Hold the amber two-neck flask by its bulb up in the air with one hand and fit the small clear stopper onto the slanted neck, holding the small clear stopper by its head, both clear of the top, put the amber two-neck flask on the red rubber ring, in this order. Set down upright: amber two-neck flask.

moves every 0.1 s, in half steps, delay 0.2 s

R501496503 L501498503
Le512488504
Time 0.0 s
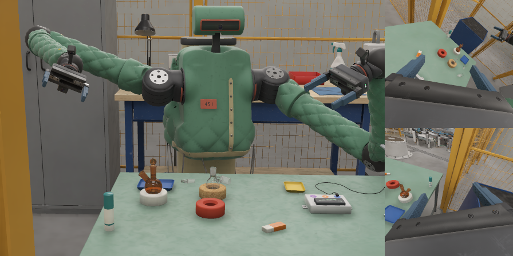C513 R406564627513525404411459478110e342536793 L589561599415541468456474586110e673631694

Le535468516
Le546454524
Le549450527
L503496504e543448522
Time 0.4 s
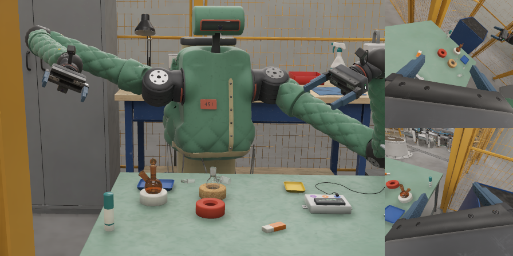C513 R406564627513525404411460477110e342535793 L589562599415541468456474586110e679625698

Le540450523
Le536446521
Le528456516
hold
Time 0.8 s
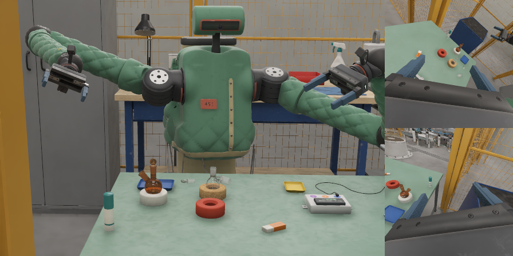C513 R406564627513525404411460477110e342535793 L589561599415541468456474586110e689613703

hold
hold
hold
hold
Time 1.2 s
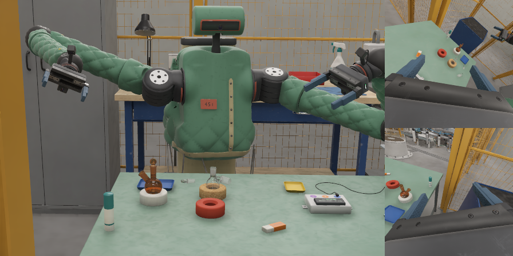C513 R406564627513525404411460477110e342535793 L589561599415541468456474586110e691610705

R508504506505506494500 L486506502499500497500
R517512506513514488500 L466518501500498496500
R526522506521522481500 L437530499502498492500
R533528506528530472500 L415542499501498489500
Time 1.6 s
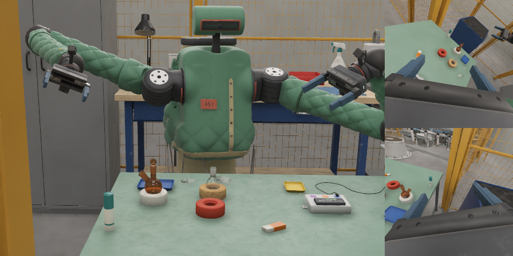C513 R407565628509529405409464480110e342534791 L586563599416543468455475585110e690610703

R538534508532534469500e487508419 L397548499500496487500
R539534511532532472460e485524411 L394550500500496487464
R539532511530530473460 L392548505502496487500
R541530512530530473460 L394546506502496487500
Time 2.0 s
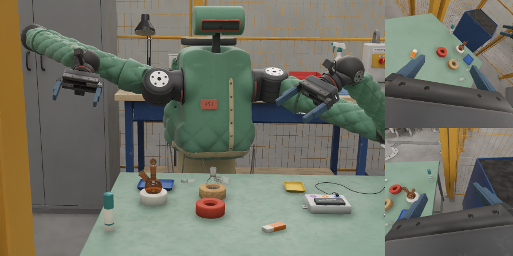C513 R415573629496550413401488498102e340535777 L564574598421551467451478584110e683610695

R539528511526528475460 L399542504500496487500
R539528511525526477476e485574398 L399542504500498487500
R533524510522520480500e491568412 L414534506501498489500
R529522510518518482500e503512441 L422530507502498492500
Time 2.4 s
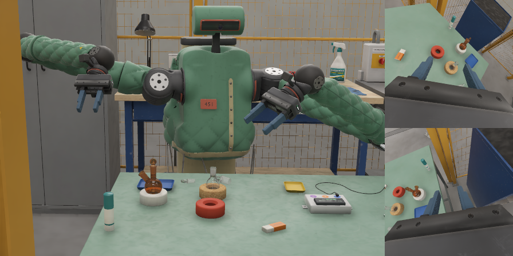C513 R423580630490568427402506519037e337545758 L541585598427559465446483583074e672608684

R528518512514516485500e521442468 L431526507499498493500
R534518513517518484500e531410471 L424530508500496491500
R543524513522522480500e535416457 L406536508501496489500
R546532510525524477500e539426446 L392546505501496485500
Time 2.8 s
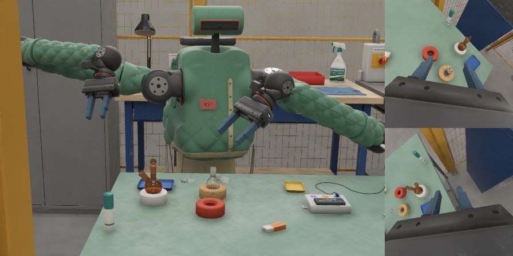C513 R428585632490577437406514532037e339544751 L525591599431563465444485582074e664608678

R546536508524524474500e539438446 L390548504501496485500
R551536510524526474500e537446445 L390548504501496485500
R558536514527526473500e538454439 L394550504502496483500
R560534515526526475500 L408550500502496483500
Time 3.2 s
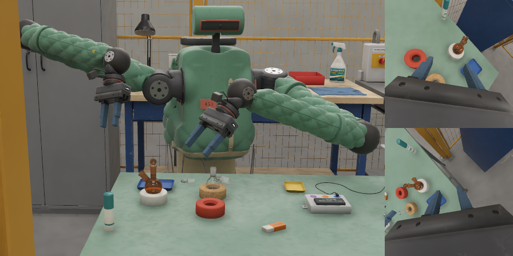C513 R440594634495590456420523555037e348525739 L498604600441572463440491580074e641605665

R561536513524526474500 L421552496500494482500
R551530510520520479500 L446542495501496485500
R535520507514514487500 L471526496501498489500
R520508506506506492500 L490510497499498493500
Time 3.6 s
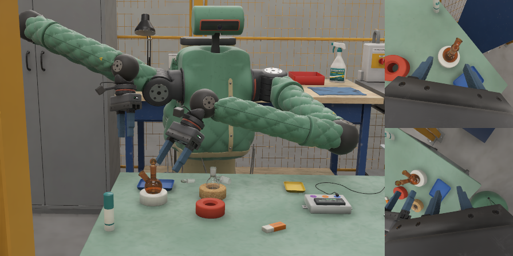C513 R453603636505596474436523573037e355518728 L480616598452580463437498578074e623603658

R509498505502502496500
L501498503
hold
L502498501
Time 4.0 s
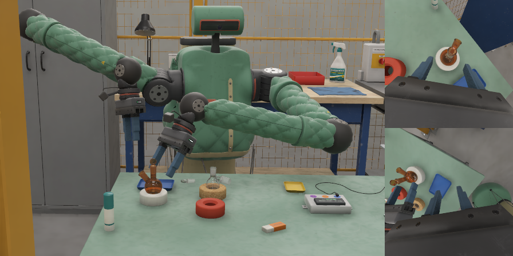C513 R455604637507597476440523576037e356517727 L479617598455581462436501577074e620602657

R501498503
hold
R502494505 L503494504
L504492505
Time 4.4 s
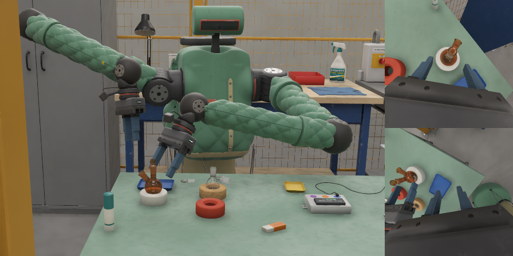C513 R455604636507597476439523576037e356517727 L479618598455581462436500577074e620602657

L503494504
hold
hold
L495508497
L488520492501500503500
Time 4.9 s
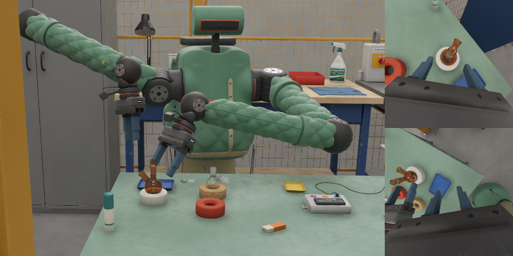C513 R455604637507597476439523576037e356517727 L479617598455581462436500577074e620602657

L484526487
L483528485
L484526487
L488522489
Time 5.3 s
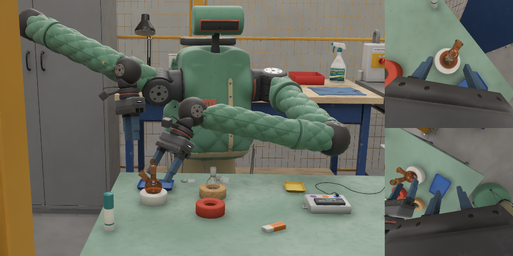C513 R455604637507597476439523576037e356517727 L476622595454581463436499577074e617605657

L493514496
L496506498
L500500500
hold
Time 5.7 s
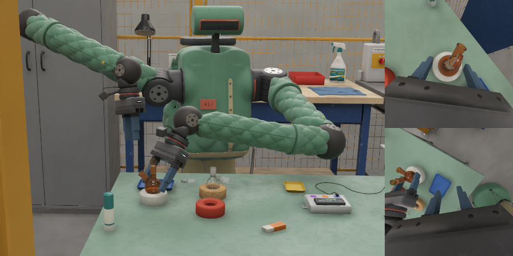C513 R455604637507597476439523576037e356517727 L473627593454581463436499577074e615607657

L501498503500500500460
L501498503500500500460
L501496503500500500460
L501496503500498500460
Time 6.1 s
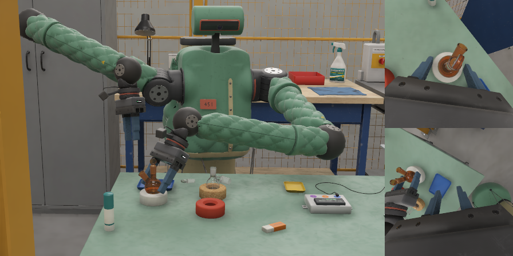C513 R455604637507597476439523576037e356517727 L473627593454581463436499577057e614607657

L501496503500500500490
L501496503500500500490
L501496503500500500490
hold
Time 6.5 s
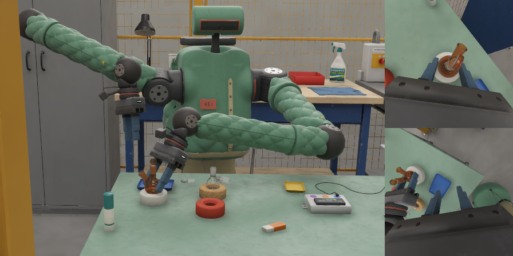C513 R455604637507597476439523576037e356517727 L473627593455581463436499577049e614607657

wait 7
L501488503
R503498504 L503478504
R513506502505502496500 L503472504500502500500
R527516500510506489500 L507470504500506500500
R547528495515512483500 L520460501504514500500
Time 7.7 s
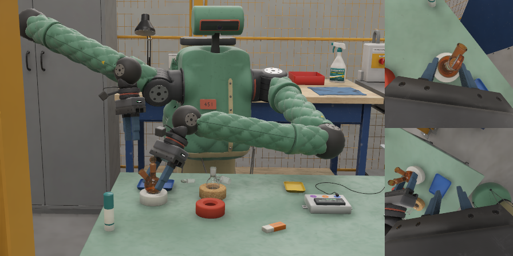C513 R455604637508597477440523576037e357517726 L473625593454581463436499577049e614606656

R567538492523518478500 L535450502507522499500
R581546487527520473500 L555444501507526499500
R586546486528520472500 L569446501507526499500
R586546486529522470500 L574444500509524500500
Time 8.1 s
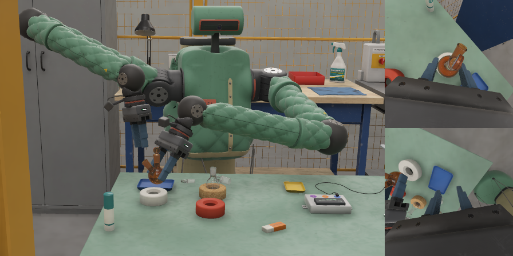C513 R467612635519598489451519585037e363516712 L478616593451582472446497584049e619601657

R581544487528522472500 L573444497510524498500
R571546493525520472500 L570446495508524497500
R559542499522518475500 L558452496505520498500
R539530502516514481500 L538464499504514500500
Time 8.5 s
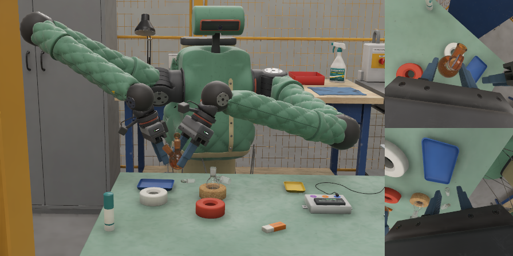C513 R485623632539592506469508595037e370523696 L494605592448584487463492593049e628597659

R523518503511508488500 L524474501503510499500
R512506504 L512486504
hold
hold
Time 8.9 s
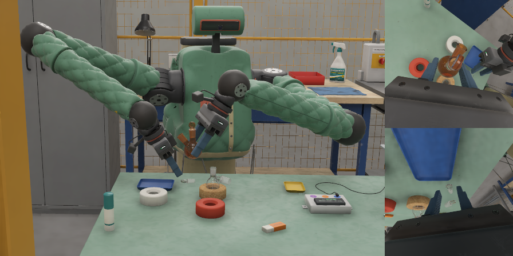C513 R492629631550586512477500597037e370529691 L502599591447585494473489596049e631594659

L502498501
R501498503
R505504503
R512510504
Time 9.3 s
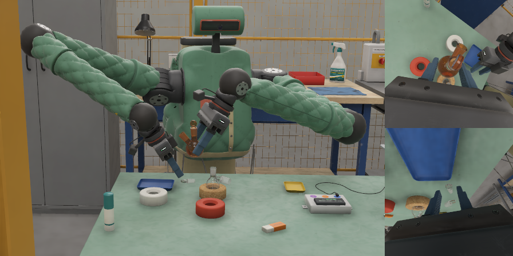C513 R492629632550586512477500597037e370529691 L502599591447585494473489596049e631595659

R515516505
R515520505
R513518505
R511512505
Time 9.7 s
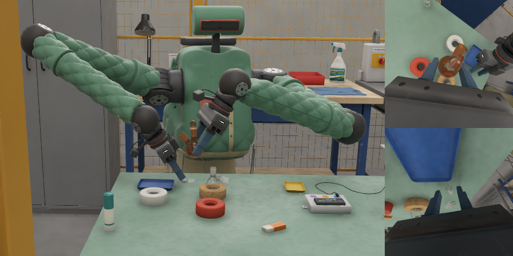C513 R495633632550586512477500597037e373529688 L502599591447585494473489596049e631594659

R509508505
hold
R503500504
R501498503500500500462
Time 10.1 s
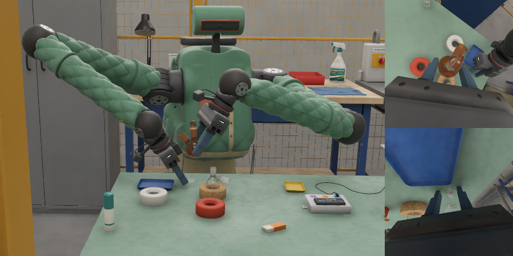C513 R496636632550586512477500597037e374529686 L502599591447585494473489596049e631594659

hold
hold
hold
hold
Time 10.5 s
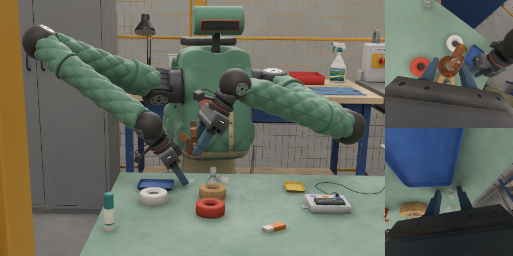C513 R496636632550586512477500597025e374530686 L502599591447585494473489596049e631594659

hold
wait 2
R501488503
R501480503
R502476501495498502500e509492496
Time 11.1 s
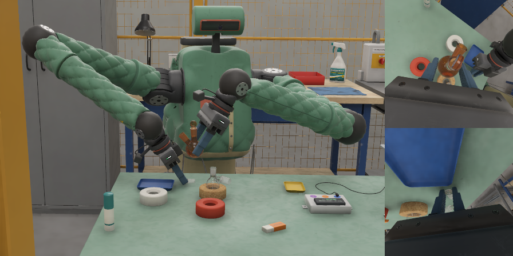C513 R496636632550586512477500597017e374530687 L502599591447585494473489596049e631594659

R502474496487496503500e512482499
R497464485470490510500 L504496502
R491452473454482515500 L502496501500498500500
R490440463450482515500 L502496501
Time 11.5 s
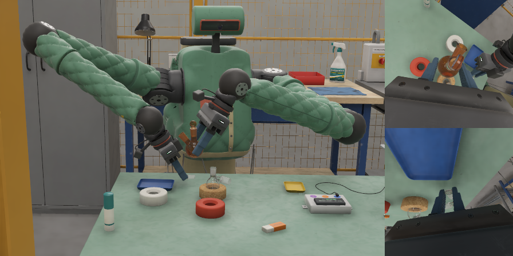C513 R496631631549587507475507597017e375523690 L502599591447585494473489596049e631595659

R488430453452482516500
R484418440452482516500 L502498501
R483412433452482516500e521450524 L503498499
R480404425449482517500 L503498499498498499500
